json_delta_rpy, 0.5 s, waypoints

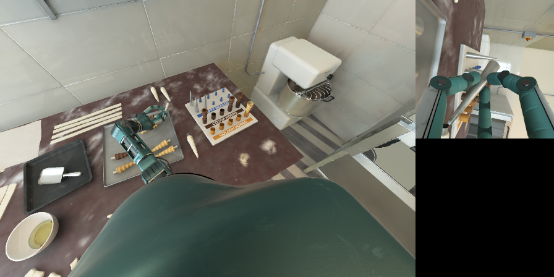R 658 -58 886, 37 -92 -14, -33 -27 91, 15, tips 0 -16 152, 12 7 150, -15 9 152. Base. Camera 89 -32 1472, 44 -24 -86, -48 -88 0

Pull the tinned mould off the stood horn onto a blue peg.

{"arm": {"position": {"x": 35.3, "y": -49.7, "z": 19.3}, "rotation": {"roll": -11.6, "pitch": 14.0, "yaw": 9.0}, "grip": 0.00, "thumb": {"thumb_x": 0.0, "thumb_y": 2.4, "thumb_z": -1.0}, "index": {"index_x": 0.4, "index_y": -0.1, "index_z": 0.2}, "middle": {"middle_x": 3.9, "middle_y": -1.9, "middle_z": -1.9}}, "base": {"forward": -0.1, "left": 0.0, "turn_left": 0.0}}
